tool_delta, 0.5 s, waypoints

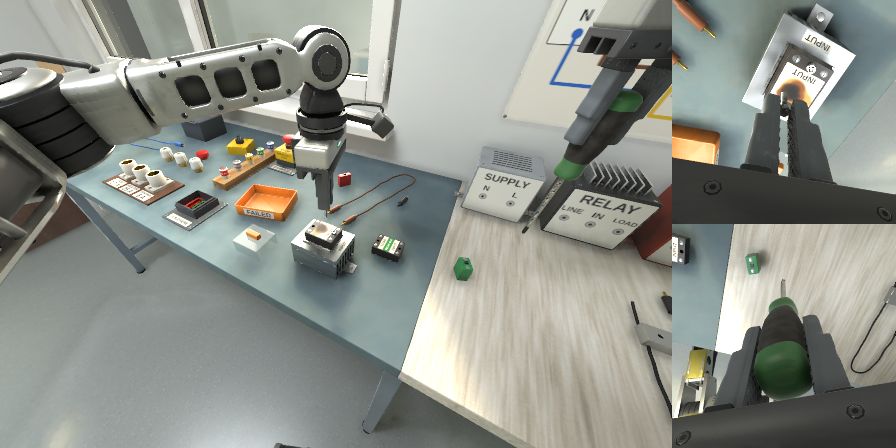R 300 108 278, 0 100 0, 100 0 0, 29. L -19 256 346, 1 100 0, -25 0 -97, 8. Base. Head 6 42. Camera 396, 0 67 74, 100 0 0

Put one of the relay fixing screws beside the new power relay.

R500500500500500500490 L628465507500500500492
